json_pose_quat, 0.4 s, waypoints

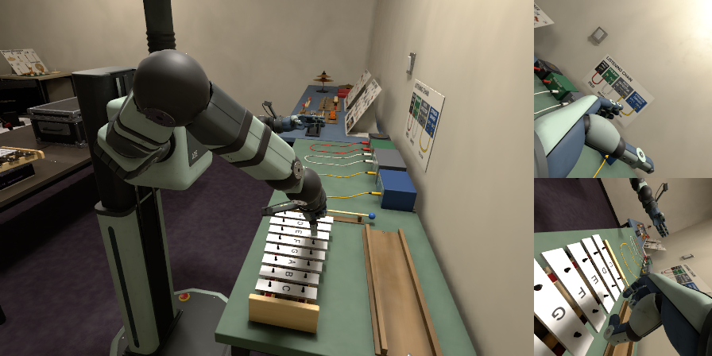R 456 -100 108, 26 12 -96, -2 99 12, 21, tips 13 15 91, 14 61 92, 5 36 62, -8 34 55. L 403 329 249, 68 -72 15, -72 -69 -4, 81, tips 13 10 103, 18 -89 104, 3 -89 105, -11 -90 102. Base. Camera 458 -742 528, -17 89 -43, 98 20 2
{"right": {"position": [0.456, -0.100, 0.108], "rotation": [0.130, -0.003, 0.990, 0.060], "gripper": 0.021, "thumb": [0.013, 0.015, 0.091], "index": [0.014, 0.061, 0.092], "middle": [0.005, 0.036, 0.062], "ring": [-0.008, 0.034, 0.055]}, "left": {"position": [0.403, 0.329, 0.249], "rotation": [0.286, 0.594, -0.267, 0.703], "gripper": 0.081, "thumb": [0.013, 0.010, 0.103], "index": [0.018, -0.089, 0.104], "middle": [0.003, -0.089, 0.105], "ring": [-0.011, -0.090, 0.102]}, "base": [0.000, 0.000, 0.000]}

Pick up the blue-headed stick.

{"right": {"position": [0.489, 0.027, 0.109], "rotation": [0.061, -0.003, 0.993, 0.103], "gripper": 0.017, "thumb": [0.014, 0.017, 0.091], "index": [0.014, 0.055, 0.091]}}
